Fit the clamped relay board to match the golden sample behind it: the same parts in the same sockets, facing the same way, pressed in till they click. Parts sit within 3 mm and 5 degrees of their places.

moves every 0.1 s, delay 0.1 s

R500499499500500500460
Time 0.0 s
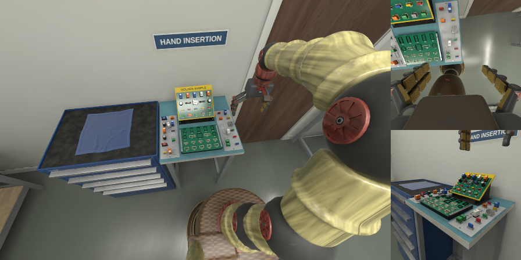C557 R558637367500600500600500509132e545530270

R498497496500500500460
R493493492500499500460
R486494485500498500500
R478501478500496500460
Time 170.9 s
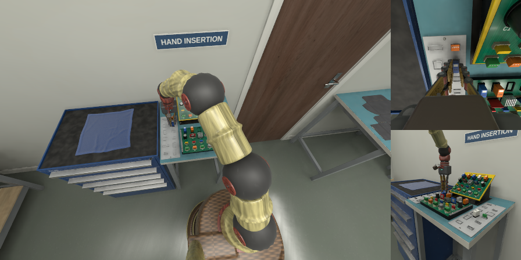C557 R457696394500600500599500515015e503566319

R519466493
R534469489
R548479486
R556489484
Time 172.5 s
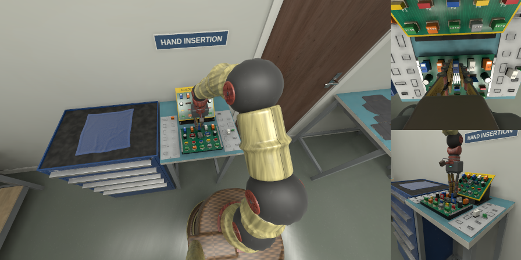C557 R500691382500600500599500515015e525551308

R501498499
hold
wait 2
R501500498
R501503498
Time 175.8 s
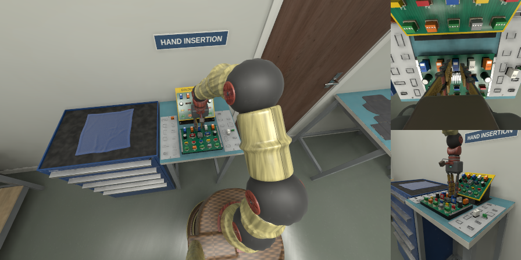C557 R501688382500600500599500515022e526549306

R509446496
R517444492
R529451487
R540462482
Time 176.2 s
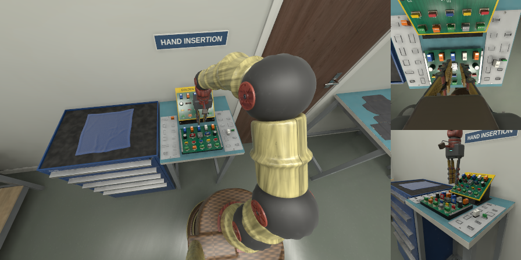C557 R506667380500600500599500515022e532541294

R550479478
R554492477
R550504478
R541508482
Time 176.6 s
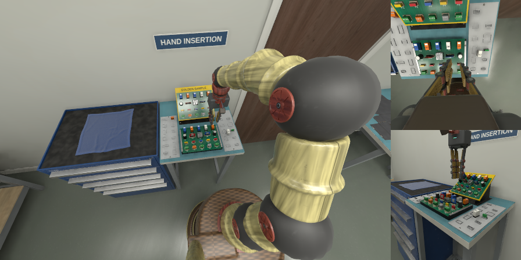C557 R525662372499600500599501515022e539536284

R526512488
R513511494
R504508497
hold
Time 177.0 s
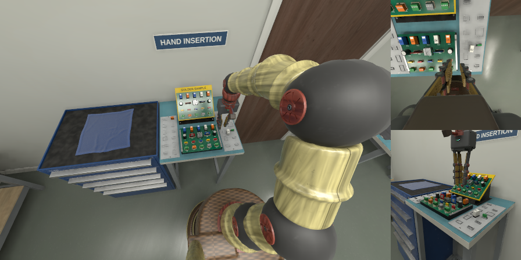C557 R532667369499600500599501515022e540537284

hold
hold
hold
hold
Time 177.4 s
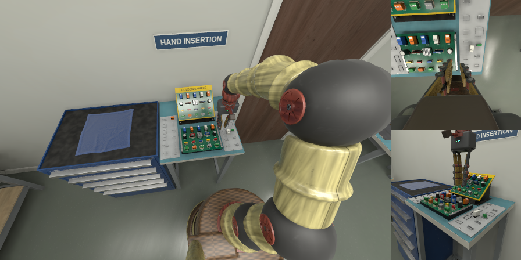C557 R532667369500600500599500515022e540537284

hold
hold
hold
R500499499
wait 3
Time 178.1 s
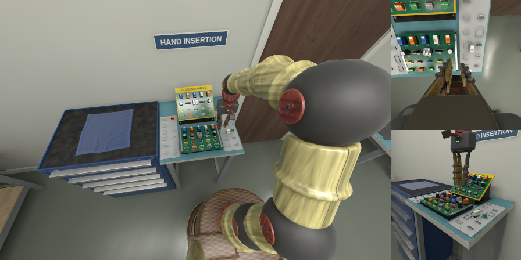C557 R532667369500600500599500515022e540537284

hold
hold
hold
hold
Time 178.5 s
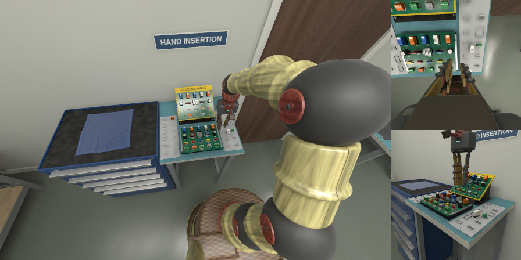C557 R532667369500600500599500515022e540537284

hold
hold
hold
hold
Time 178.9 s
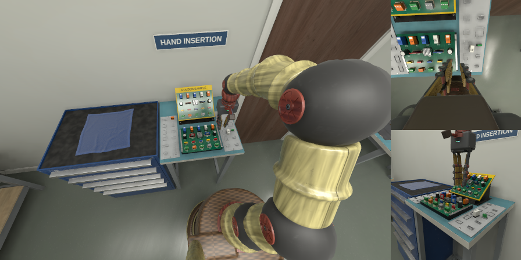C557 R532667369500600500599500515022e540537284

done
